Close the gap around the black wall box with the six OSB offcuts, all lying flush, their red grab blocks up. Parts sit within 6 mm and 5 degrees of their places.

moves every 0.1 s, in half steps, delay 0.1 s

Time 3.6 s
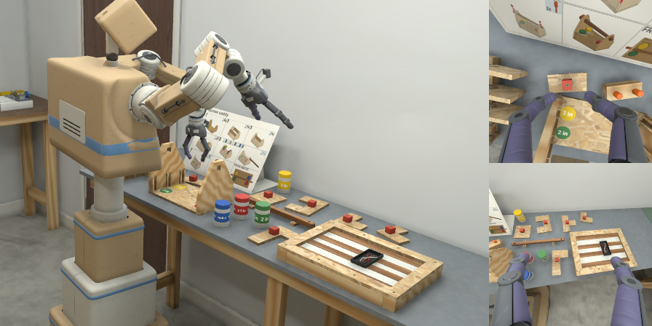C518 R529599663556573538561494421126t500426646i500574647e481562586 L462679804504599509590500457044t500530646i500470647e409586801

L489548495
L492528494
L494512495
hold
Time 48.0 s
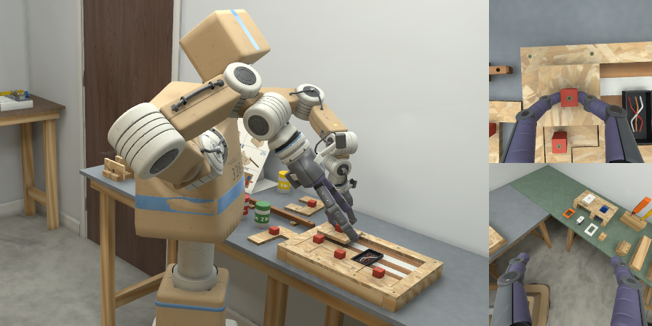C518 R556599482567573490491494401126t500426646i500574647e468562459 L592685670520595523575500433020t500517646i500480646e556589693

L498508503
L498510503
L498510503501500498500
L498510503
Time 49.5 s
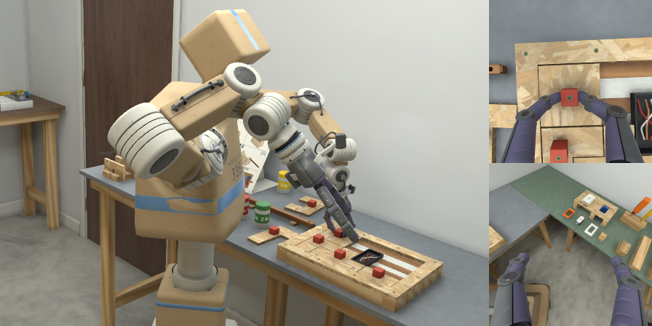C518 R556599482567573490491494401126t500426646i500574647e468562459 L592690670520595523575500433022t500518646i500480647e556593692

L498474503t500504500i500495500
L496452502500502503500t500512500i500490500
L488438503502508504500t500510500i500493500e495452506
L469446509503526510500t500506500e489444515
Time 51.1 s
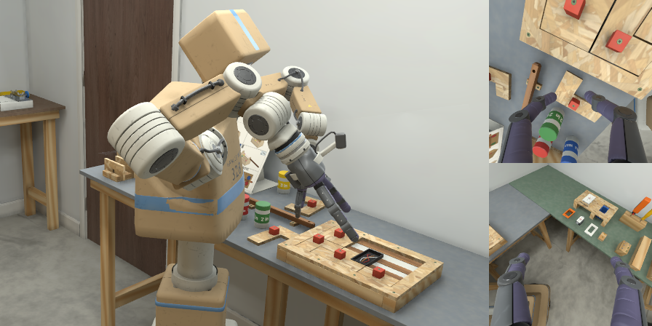C518 R556599482567573490491494401126t500426646i500574647e468561459 L557676681500598519470518406044t500531646i500470647e545578709

L452508515504544538500
L454522516501542536500
L455536514498540533500
L465544511495532524500
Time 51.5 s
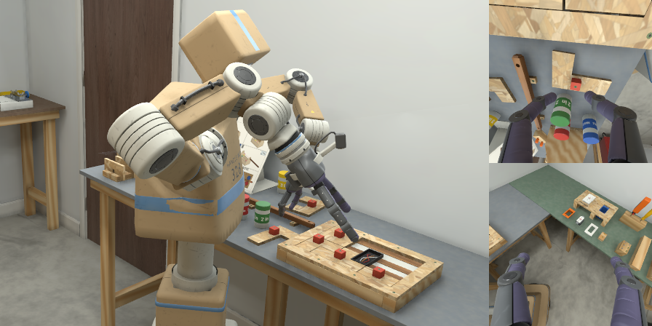C518 R556599482567573490491494401126t500426646i500574647e468562459 L547680684481595525439508421044t500531646i500470647e548580706

L475546507497520515500
L486536505498510506500
L493522502
L497508500
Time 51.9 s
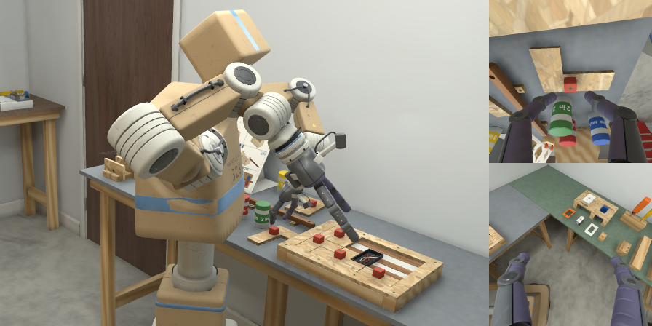C518 R556599482567573490491494401126t500426646i500574647e468562459 L543689685475593526429500430044t500531646i500470647e550587704

L499502502
hold
hold
L496504502
L492514504
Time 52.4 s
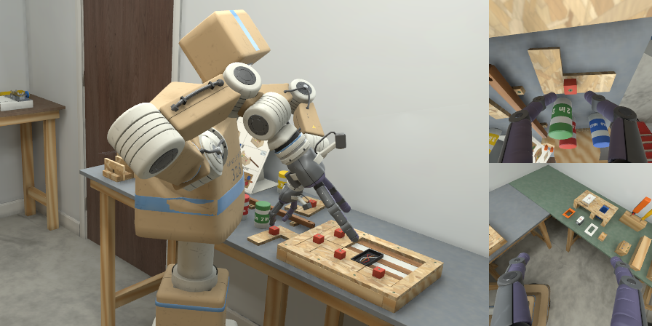C518 R556599482567573490491494401126t500426646i500574647e468562459 L543689685475593526429500430044t500531646i500470647e550588704

L488524509
L487532511
L490532510
L491526508t500494500i500507500
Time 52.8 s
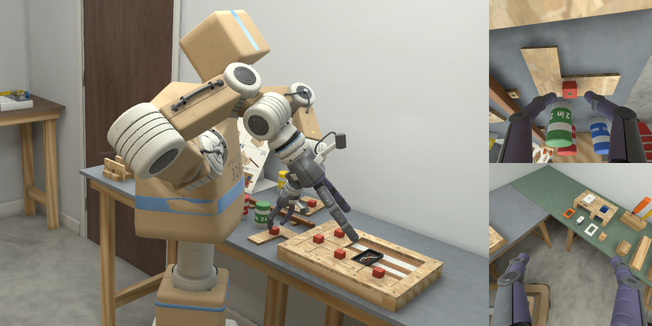C518 R556599482567573490491494401126t500426646i500574647e468562459 L541695686475593526429500430044t500531646i500470647e550592705

L492516507t500488500i500513500
L495508504t500488500i500513500
L496502502t500496499i500505498
L497500500t500491496i500515494
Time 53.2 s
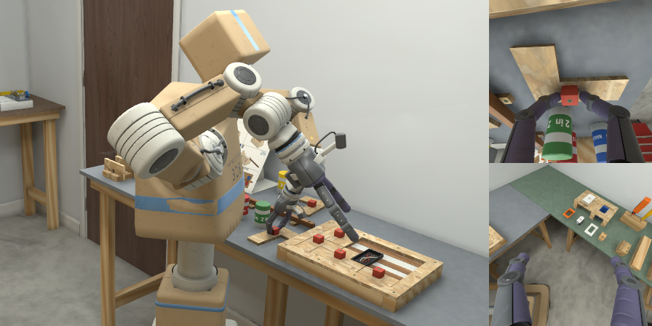C518 R556599483567573490491494401126t500426646i500574647e468562459 L540699688475593526429500430024t500520646i500480647e549595705

Lt500485493i500524489
Lt500479490i500530485
Lt500478490i500532484
Lt500477490i500533483
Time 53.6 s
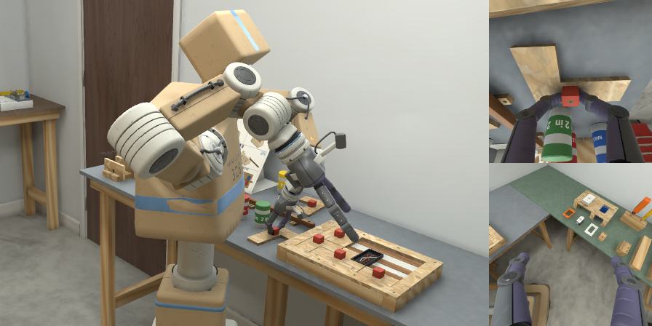C518 R556599482567573490491494401126t500426646i500574647e468562459 L540699688475593525429500430020t500518645i500482646e549595705

hold
hold
Lt500478490
L498498499
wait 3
L499486502
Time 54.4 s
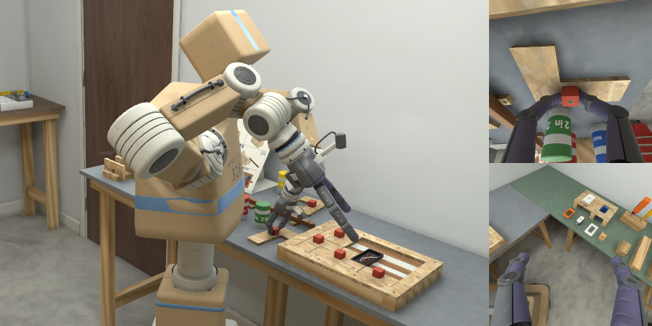C518 R556599482567573490491494401126t500426646i500574647e468562459 L540699687475593525429500430019t500518645i500482646e549595705

L499472502500498500500
L503448500500494500500
L508428493500490500500e494448508
L521414485500478500500e494440501
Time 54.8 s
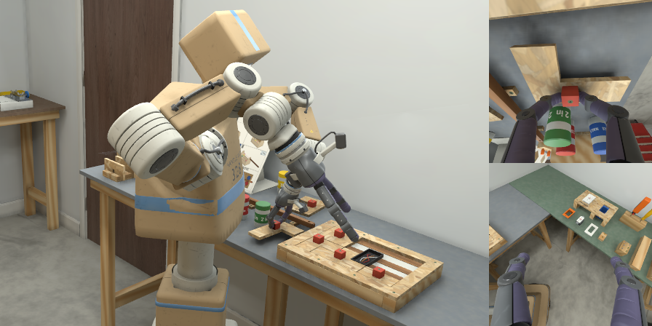C518 R556599483567573490491494401126t500426646i500574647e468562459 L540692687475594525431500428019t500518645i500482646e549591706

L532414476499464502500
L545438469499452502500
L554464463502444501500
L560482459502440501500
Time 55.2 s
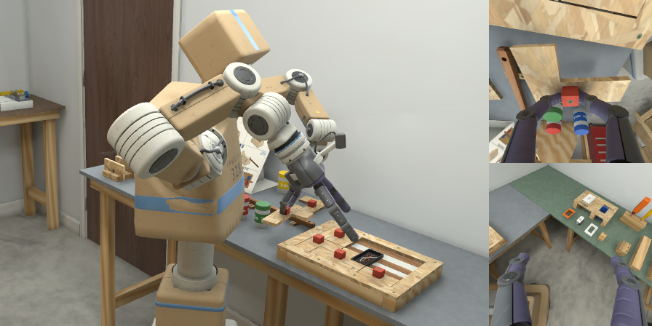C518 R556599482567573490491494401126t500426646i500574647e468562459 L548677681469594516454500411019t500518645i500482646e547581707

L558492461500440500500
L556498461500440500500
L556498461500440500500
L557498460498440499500
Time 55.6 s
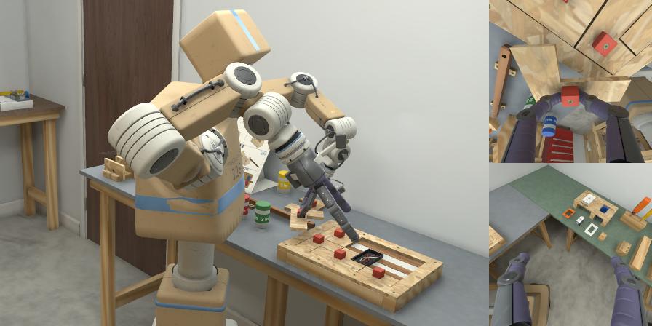C518 R556599482567573490491494401126t500426646i500574647e468562459 L561676672463593501497500400019t500518645i500482646e551582702

L556498461500442497500
L556498461501440498500
L554498463500440500500
L556498461498440499500
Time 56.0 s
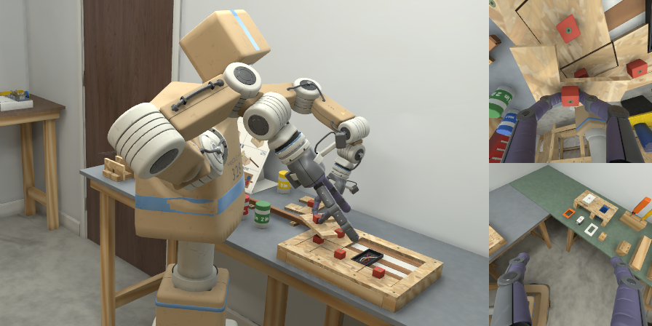C518 R556599482567573490491494401126t500426646i500574647e468562459 L574676663467593486541500409019t500518645i500482646e554585697

L554498463498440499500
L553498462501440498500
L554498460501440498500
L554496460500442500500
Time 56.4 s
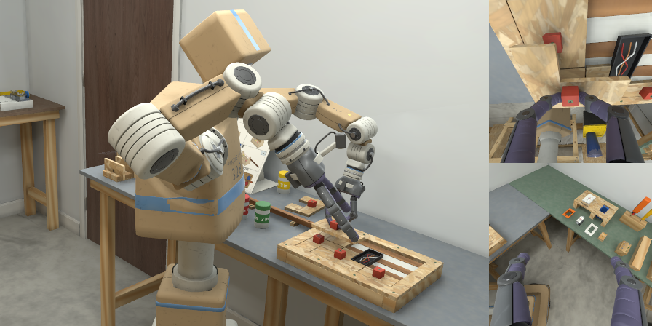C518 R556599482567573490491494401126t500426646i500574647e468562459 L586676654476593473576501435019t500518645i500482646e556589693

L557496460498440499500
L554498460501440498500
L554498460501438498500
L553496462500440500500
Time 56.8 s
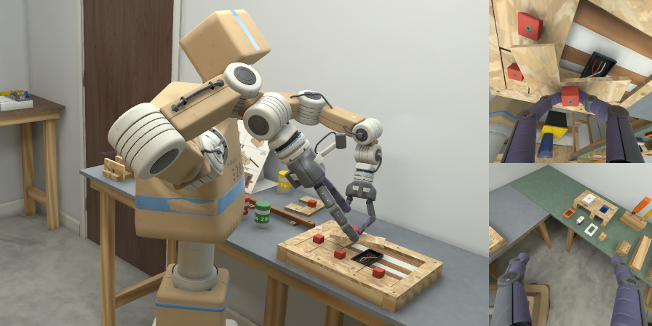C518 R556599482567573490491494401126t500426646i500574647e468562459 L599676645490593466597501474019t500518645i500482646e557593689

L552496459498440499500
L552498459498440499500
L552496459500440500500
L555496459500438500500
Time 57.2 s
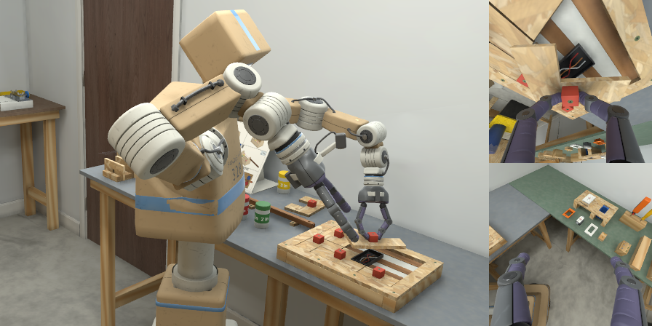C518 R556599482567573490491494401126t500426646i500574647e468562459 L611676636505593464598501518019t500518645i500482646e559596684

L555498459501438498500
L552508459501440498500
L548516461500444500500
L537528470500456500500
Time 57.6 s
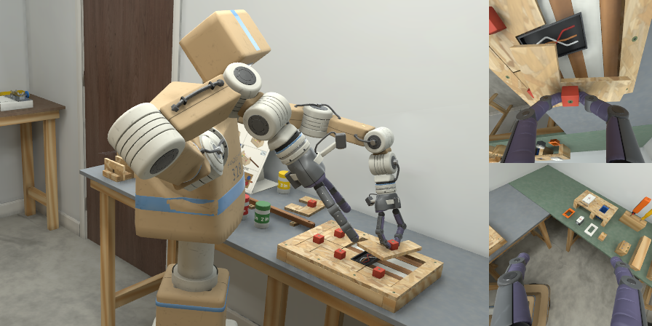C518 R556599482567573490491494401126t500426646i500574647e468562459 L624677627520593470581501558019t500518645i500482646e561599671

L528536478501466498500e490522396
L515528489501480498500e487520423
L507514498e491514459
L499506502e495510484
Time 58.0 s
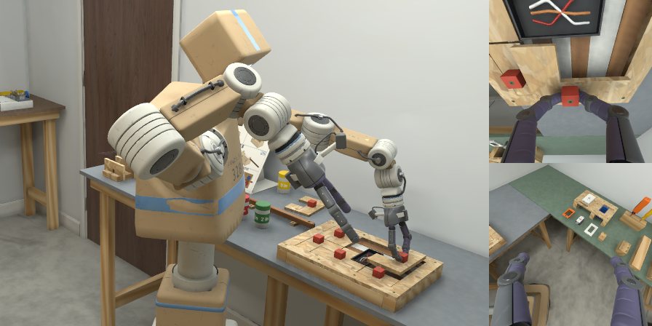C518 R556599482567573490491494401126t500426646i500574647e468561459 L630684623525594476567501574019t500518645i500482646e560602652

Le498504493
hold
hold
hold
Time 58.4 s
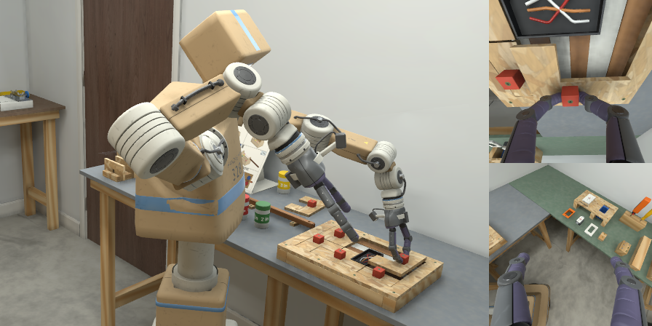C518 R556599482567573490491494401126t500426646i500574647e468561459 L630685623525594476567501574019t500518645i500482646e559603650

hold
L494502505
L494506508500498500500
L495508506
L495508504
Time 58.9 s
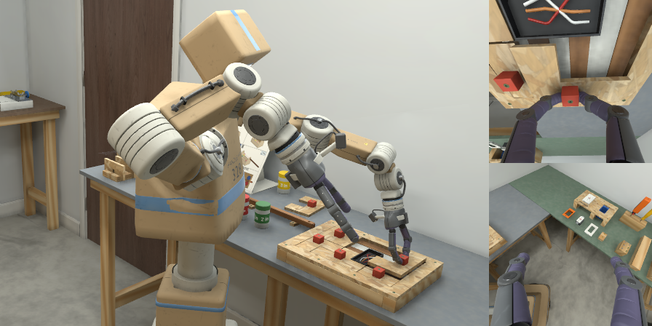C518 R556599482567573490491494401126t500426646i500574647e468561459 L630686623526594476567501575019t500518645i500482646e559604650

L494510501
L493510502t500480491i500530486
L494510498t500483493i500526489
L495510496t500485494i500523491
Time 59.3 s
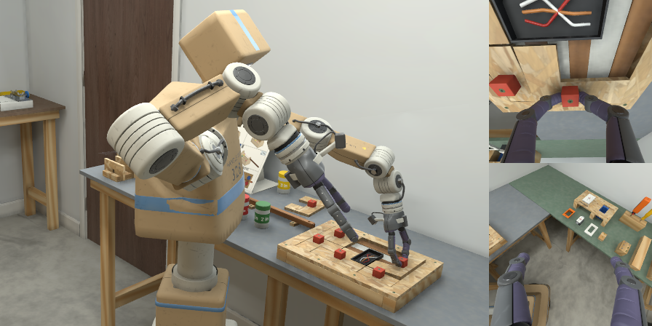C518 R555599482567573490491494401126t500426646i500574647e468561459 L630688623526594476566501575019t500518645i500482645e559606649

Lt500487495i500520492
Lt500488496i500519493
Li500518494
Lt500488496
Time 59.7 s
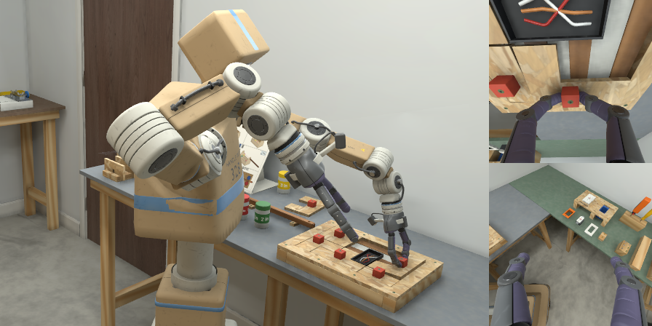C518 R556599482567573490491494401126t500426646i500574647e469561459 L630689623526594476566501575020t500518645i500482645e558607648

Li500517494
Lt500489496i500516494
Lt500495498i500508497
Lt500499500i500501500
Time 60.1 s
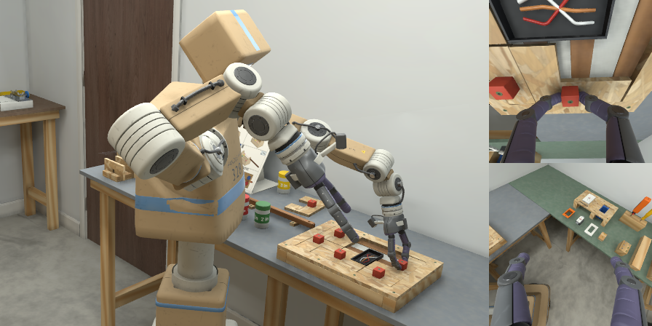C518 R556599482567573490491494401126t500426646i500574647e468561459 L630690623525594476566501575020t500519645i500482646e558607648

L496490502t500502500i500498500e506490512
L496480502t500504500i500496500e510480520
L494462508t500510500i500490500e514468532
L491440513e516454549
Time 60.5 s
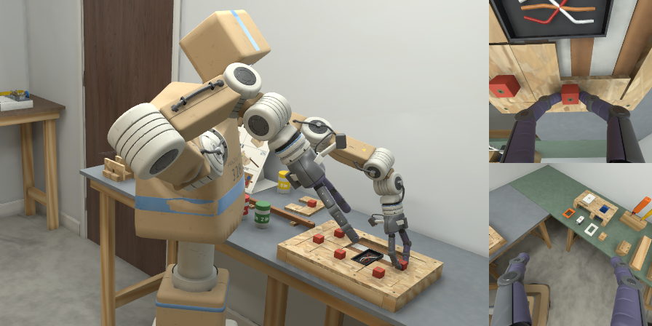C518 R556599482567573490491494401126t500426646i500574647e468562459 L630689622526594476566501575026t500521646i500479646e559605650

L481438536502500501500e513450581
L466454570503500500500e509460620
L456472597506498499500e493474631
L453486605508498499500e482482613
